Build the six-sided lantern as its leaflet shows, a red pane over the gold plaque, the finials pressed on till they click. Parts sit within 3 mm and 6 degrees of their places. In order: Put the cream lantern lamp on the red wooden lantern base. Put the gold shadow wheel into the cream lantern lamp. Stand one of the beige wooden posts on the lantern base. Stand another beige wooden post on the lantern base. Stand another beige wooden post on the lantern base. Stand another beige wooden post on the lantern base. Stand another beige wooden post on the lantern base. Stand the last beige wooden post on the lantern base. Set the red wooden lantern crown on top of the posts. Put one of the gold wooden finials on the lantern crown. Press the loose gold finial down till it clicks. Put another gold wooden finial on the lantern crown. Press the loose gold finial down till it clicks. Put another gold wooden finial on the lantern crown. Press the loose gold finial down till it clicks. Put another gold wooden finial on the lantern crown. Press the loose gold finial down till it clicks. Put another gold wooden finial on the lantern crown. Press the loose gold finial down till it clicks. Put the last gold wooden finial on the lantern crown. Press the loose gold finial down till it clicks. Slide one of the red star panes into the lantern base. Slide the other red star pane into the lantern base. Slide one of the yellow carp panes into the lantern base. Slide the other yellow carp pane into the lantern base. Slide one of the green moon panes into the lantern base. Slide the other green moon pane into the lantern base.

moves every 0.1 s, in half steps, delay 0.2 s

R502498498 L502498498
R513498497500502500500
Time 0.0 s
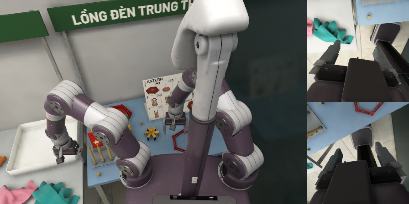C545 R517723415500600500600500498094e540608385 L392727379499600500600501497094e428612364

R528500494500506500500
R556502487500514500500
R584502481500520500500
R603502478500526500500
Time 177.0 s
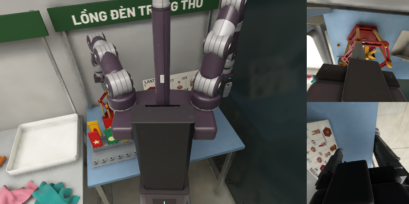C545 R582698466500600500536500407094e571574448 L401741528500600500599500514000e422630488

L501520494
hold
hold
L501504494
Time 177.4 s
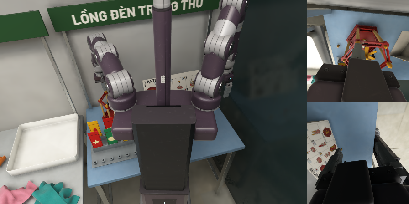C545 R582698466500600500536500407094e571574448 L401741528500600501599500514000e422630488

L500490492498498500500
L495480487500496500500
L487474473500492500540
L475480444500482500540
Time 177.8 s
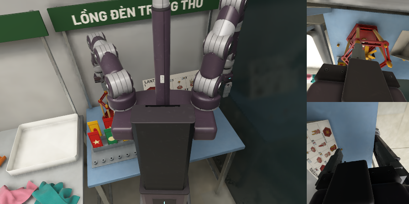C545 R582698467500600500536500407094e571574448 L401739527500600500599500516000e422628488

L461488420500472500540
L452496406500466500513
L448504405498464500500
L450516406498464500500
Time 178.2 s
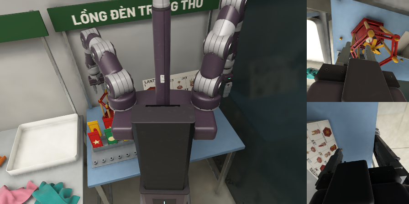C545 R582698466500600500536500407094e571574448 L393737512500600501594500534044e415621480

L455532411498462500500
L465556425498466502500
L475580442500472502500
L483596462500478502500
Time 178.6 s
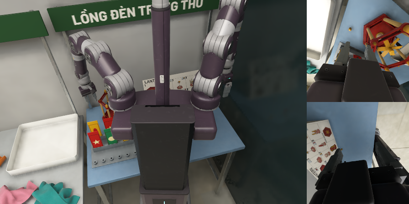C545 R582698467500600500536500407094e571574448 L383744494501600500582499558044e405624472

L488604479500482502500
L490608490500484502500
L491606494500486502500
L492592498502490502500
